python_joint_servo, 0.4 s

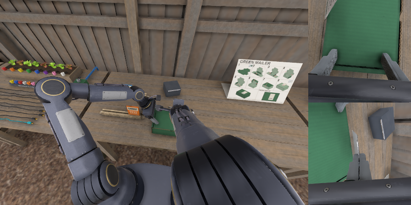R joints -89 45 -68 126 10 3 -67, 454 -54 184, 71 0 -71, 71 -1 71, 0. L joints 29 48 51 107 -41 41 -49, 448 45 91, 3 -51 -86, -100 0 -3, 84. Torso joints 492. Base. Head 8 50. Camera 47 11 701, 64 9 -77, 14 -99 0
right.servo_j([-1.559, 0.781, -1.186, 2.204, 0.166, 0.061, -1.161])
right.gripper.move(0.000)
left.servo_j([0.504, 0.843, 0.893, 1.875, -0.713, 0.719, -0.855])
left.gripper.move(0.084)
torso.move(0.492)
base.move(0.000, 0.000, 0.000)
head.move(0.138, 0.873)

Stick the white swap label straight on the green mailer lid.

right.servo_j([-1.603, 0.792, -1.202, 2.230, 0.175, 0.063, -1.146])
left.servo_j([0.498, 0.845, 0.883, 1.875, -0.720, 0.719, -0.849])
head.move(0.137, 0.873)
